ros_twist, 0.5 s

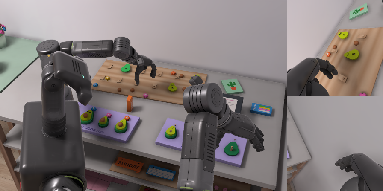R 519 -176 328, 0 0 -100, 100 0 0, 96, tips 15 -12 123, 21 106 124, 4 106 125, -13 107 122, -28 104 102. L 421 502 85, -1 0 -100, -90 -44 1, 69, tips 15 -5 124, 24 -89 125, 6 -89 125, -10 -40 66, -21 -39 59. Base. Camera 173 -760 1034, 14 76 -63, 98 -21 -3

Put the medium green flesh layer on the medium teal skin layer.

right_twist: {linear: {x: 0.000, y: 0.000, z: 0.000}, angular: {x: 0.00, y: 0.00, z: 0.00}}
right_gripper: {position: 0.096}
right_thumb: {thumb_x: 0.000, thumb_y: 0.000, thumb_z: 0.000}
right_index: {index_x: 0.000, index_y: 0.000, index_z: 0.000}
right_middle: {middle_x: 0.000, middle_y: 0.000, middle_z: 0.000}
right_ring: {ring_x: 0.000, ring_y: 0.000, ring_z: 0.000}
right_little: {little_x: 0.000, little_y: 0.000, little_z: 0.000}
left_twist: {linear: {x: -0.064, y: 0.230, z: 0.002}, angular: {x: 0.00, y: -0.02, z: 0.67}}
left_gripper: {position: 0.070}
left_thumb: {thumb_x: 0.000, thumb_y: 0.000, thumb_z: 0.000}
left_index: {index_x: 0.000, index_y: 0.000, index_z: 0.000}
left_middle: {middle_x: 0.000, middle_y: 0.000, middle_z: 0.000}
left_ring: {ring_x: 0.000, ring_y: 0.000, ring_z: 0.000}
left_little: {little_x: 0.000, little_y: 0.000, little_z: 0.000}
cmd_vel: {linear: {x: 0.000, y: 0.000}, angular: {z: 0.000}}
